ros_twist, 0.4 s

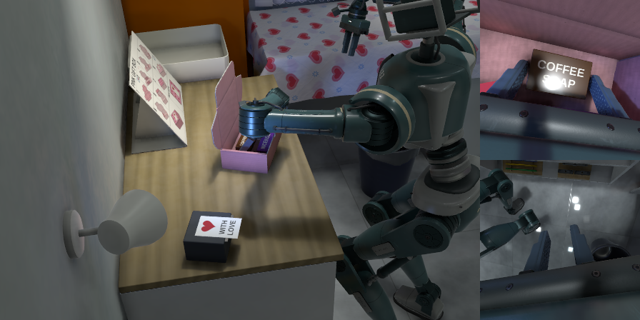R 424 -290 181, 2 33 -94, 91 -40 -11, 30. L 528 185 20, 49 20 -85, 40 -92 1, 89. Base. Camera -471 1342 1102, 53 -59 -60, -77 -63 -7

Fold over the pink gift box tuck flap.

right_twist: {linear: {x: 0.033, y: 0.022, z: 0.021}, angular: {x: 0.10, y: -0.06, z: 0.16}}
right_gripper: {position: 0.000}
left_twist: {linear: {x: -0.037, y: -0.009, z: 0.177}, angular: {x: 0.01, y: -0.01, z: -0.44}}
left_gripper: {position: 0.089}
cmd_vel: {linear: {x: 0.000, y: 0.000}, angular: {z: 0.000}}
